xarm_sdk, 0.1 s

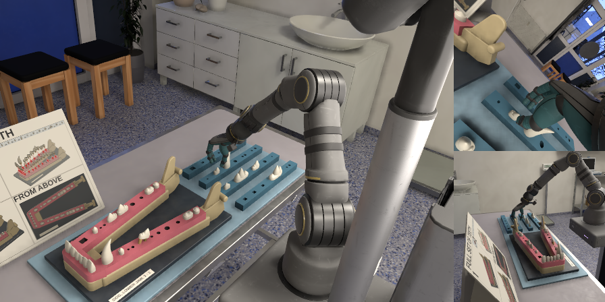R 506 -202 885, 0 0 -100, 100 1 0, 23, tips 12 22 105, 20 57 106, 6 57 106. Base. Camera -155 629 1608, 51 -67 -54, -77 -63 7
arm.set_servo_cartesian([506.4, -201.6, 884.8, 179.8, -0.2, 90.3])
arm.set_gripper_position(239)
arm.move_thumb(12.3, 21.6, 104.7)
arm.move_index(19.7, 56.7, 105.6)
arm.move_middle(5.5, 57.0, 105.5)
base.move(0.0, 0.0, 0.0)

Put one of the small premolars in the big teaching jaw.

arm.set_servo_cartesian([506.0, -201.6, 867.6, 180.2, 0.1, 89.8])
arm.set_gripper_position(238)
arm.move_thumb(12.2, 21.7, 104.7)
arm.move_index(19.8, 56.7, 105.6)
arm.move_middle(5.5, 56.9, 105.6)
